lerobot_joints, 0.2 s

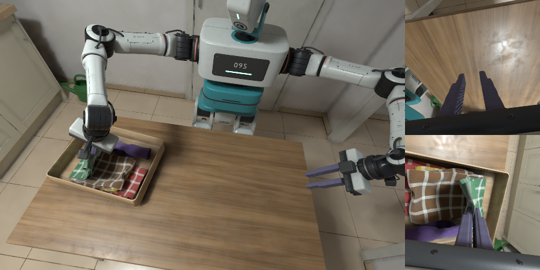R joints 120 52 -126 84 -94 95 32, 496 -486 149, -6 -45 -89, -10 -88 45, 3. L joints 116 59 -121 81 -45 82 103, 474 298 147, -10 -50 -86, 99 -3 -10, 31. Torso joints 307. Base. Camera 829 -77 800, -59 -3 -80, -14 99 6
{"right_j1.pos": 119.5, "right_j2.pos": 52.1, "right_j3.pos": -125.8, "right_j4.pos": 83.7, "right_j5.pos": -93.8, "right_j6.pos": 95.4, "right_j7.pos": 32.0, "right_grip.pos": 3, "left_j1.pos": 115.9, "left_j2.pos": 59.4, "left_j3.pos": -121.1, "left_j4.pos": 81.3, "left_j5.pos": -45.1, "left_j6.pos": 81.5, "left_j7.pos": 103.1, "left_grip.pos": 24, "t1.pos": 306.5, "forward.pos": 0.0, "left.pos": 0.0, "turn_left.pos": 0.0}

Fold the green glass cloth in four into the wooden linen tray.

{"right_j1.pos": 118.5, "right_j2.pos": 50.8, "right_j3.pos": -126.0, "right_j4.pos": 85.1, "right_j5.pos": -94.5, "right_j6.pos": 95.0, "right_j7.pos": 35.0, "right_grip.pos": 0, "left_j1.pos": 115.9, "left_j2.pos": 59.4, "left_j3.pos": -121.1, "left_j4.pos": 81.4, "left_j5.pos": -45.1, "left_j6.pos": 81.5, "left_j7.pos": 103.2, "left_grip.pos": 24, "t1.pos": 306.5, "forward.pos": -0.2, "left.pos": 0.0, "turn_left.pos": 0.0}
